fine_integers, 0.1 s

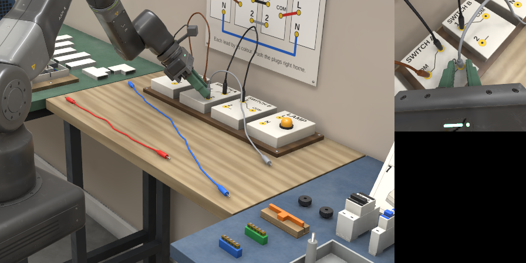R 736 42 865, 40 -56 -73, -81 -58 0, 20. Base. Camera -528 -939 1473, 71 57 -41, 63 -77 3
73598,4206,86507,23525,-12053,9360,2037,0,0,0

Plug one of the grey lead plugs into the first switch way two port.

73592,4194,86513,23512,-12051,9373,2322,13,-3,0
